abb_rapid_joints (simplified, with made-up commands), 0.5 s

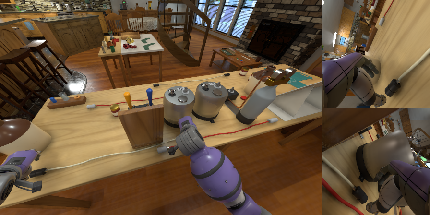R joints 31 16 -34 123 -24 -86 10, 463 -143 68, 22 -48 -85, 96 25 11, 55, tips 15 12 124, 23 82 125, 6 82 125, -10 40 66. L joints -12 25 36 128 7 -62 1, 289 523 68, -5 53 -85, -96 -25 -10, 55, tips 15 -12 124, 23 -82 125, 6 -82 125, -10 -40 66. Torso joints 439. Base. Head 0 46. Camera 164 0 544, 70 0 -72, 0 -100 0
T_ROB_R: MoveAbsJ [31.1,16.4,-34.0,122.7,-23.9,-85.7,9.5], v10, fine, tool0;
T_ROB_R: g_MoveTo 55.1;
T_ROB_R: Set_thumb [15.2,11.7,124.2];
T_ROB_R: Set_index [23.4,81.6,125.4];
T_ROB_R: Set_middle [6.0,81.9,125.0];
T_ROB_R: Set_ring [-10.1,40.3,65.9];
T_ROB_L: MoveAbsJ [-12.0,25.3,36.2,128.0,7.4,-61.7,0.8], v10, fine, tool0;
T_ROB_L: g_MoveTo 55.3;
T_ROB_L: Set_thumb [15.2,-11.9,124.0];
T_ROB_L: Set_index [23.3,-82.2,124.9];
T_ROB_L: Set_middle [6.1,-82.2,125.3];
T_ROB_L: Set_ring [-9.9,-40.4,66.4];
Set_torso [439.1];
Set_base [0.0,0.0,0.0];
Set_head [0.0,45.9];

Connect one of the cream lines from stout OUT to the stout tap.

T_ROB_R: MoveAbsJ [28.7,17.0,-33.7,117.9,-24.1,-79.4,13.0], v80, fine, tool0;
T_ROB_R: g_MoveTo 37.6;
T_ROB_R: Set_thumb [15.3,19.8,124.3];
T_ROB_R: Set_index [23.4,72.0,125.4];
T_ROB_R: Set_middle [6.0,74.2,125.0];
T_ROB_R: Set_ring [-10.0,40.3,66.2];
T_ROB_L: MoveAbsJ [-11.8,23.2,34.2,122.3,6.4,-54.4,0.6], v80, fine, tool0;
T_ROB_L: g_MoveTo 38.1;
T_ROB_L: Set_thumb [15.3,-20.6,124.0];
T_ROB_L: Set_index [23.3,-74.5,124.9];
T_ROB_L: Set_middle [6.1,-72.4,125.3];
T_ROB_L: Set_ring [-9.7,-40.4,65.9];
Set_base [-0.2,-0.1,0.0];
Set_head [0.1,45.7];
